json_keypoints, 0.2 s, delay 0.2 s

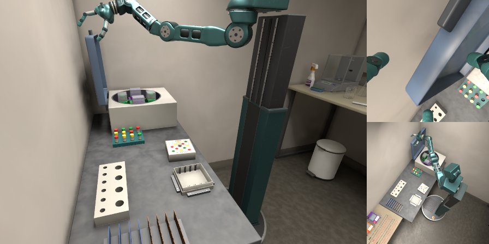R 713 -372 579, 61 3 -79, -79 -3 -61, 124, tips 0 -70 153, 61 35 153, -61 35 152. Base. Camera 568 846 610, -25 -87 -42, -96 27 3
{"arm": {"points": [639.0, -375.8, 673.8, 769.3, -370.2, 623.3, 656.2, -374.5, 535.0], "thumb": [0.0, -70.1, 152.9], "index": [60.6, 35.0, 152.6], "middle": [-60.7, 35.0, 152.3]}, "base": [0.0, 0.0, 0.000]}

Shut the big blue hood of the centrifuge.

{"arm": {"points": [638.2, -375.2, 660.7, 768.7, -369.6, 610.3, 655.1, -374.0, 521.8], "thumb": [0.0, -70.2, 152.9], "index": [61.0, 35.1, 152.5], "middle": [-61.0, 35.1, 152.2]}}
